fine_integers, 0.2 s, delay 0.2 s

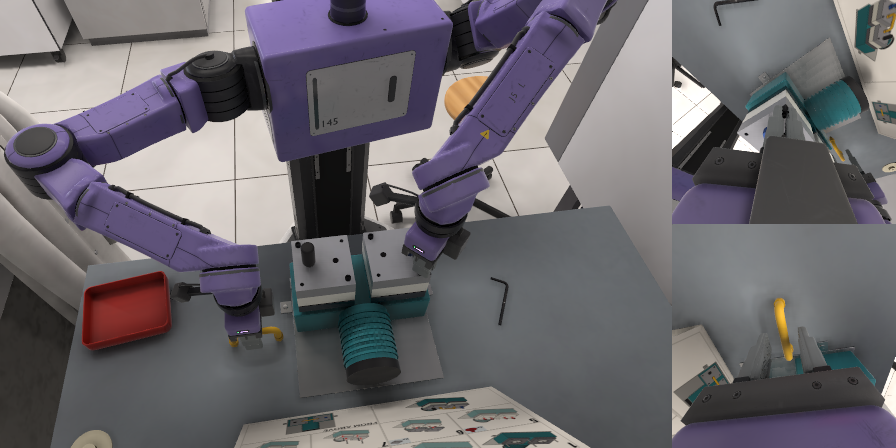R 427 -291 60, 0 0 -100, -99 17 0, 39. L 451 0 169, 0 0 -100, 58 -81 0, 8. Base. Camera 770 -243 807, -56 17 -81, 30 95 -1
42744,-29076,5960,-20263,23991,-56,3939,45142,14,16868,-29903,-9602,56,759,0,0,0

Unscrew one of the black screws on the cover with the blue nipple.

42744,-29087,5953,-20257,23985,-54,3939,45140,11,16847,-26752,-16508,-59,1859,0,-1,2
